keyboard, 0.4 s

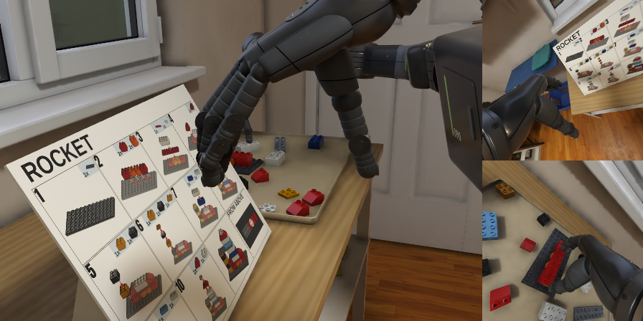R -35 332 1139, 12 99 -5, -91 13 38, 81, tips 15 -1 124, 23 95 125, 6 95 125, -10 40 66, -21 39 59. L 36 127 364, 0 100 0, 100 0 -10, 96, tips 15 12 123, 21 -106 124, 4 -106 125, -13 -107 122, -28 -104 102. Base. Camera 406, -1 32 95, 100 3 0

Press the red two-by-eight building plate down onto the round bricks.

R> f22 L> d1 s1
